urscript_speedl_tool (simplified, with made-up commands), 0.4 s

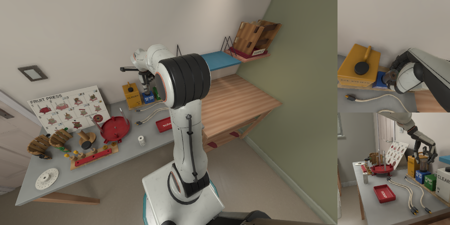R -169 515 701, 1 100 -2, -8 2 100, 39, tips 22 36 177, 34 96 178, 8 96 178, -14 58 84, -30 58 76. Camera 666, 0 76 65, 100 0 0

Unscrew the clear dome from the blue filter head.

speedl(in_tool([-0.001, 0.001, -0.001, -0.01, 0.00, -0.87]), a=5)
rq_move(210)
set_thumb([0.000, 0.000, 0.000])
set_index([0.000, 0.000, 0.000])
set_middle([0.000, 0.000, 0.000])
set_ring([-0.002, 0.002, -0.007])
set_little([-0.001, 0.004, -0.005])
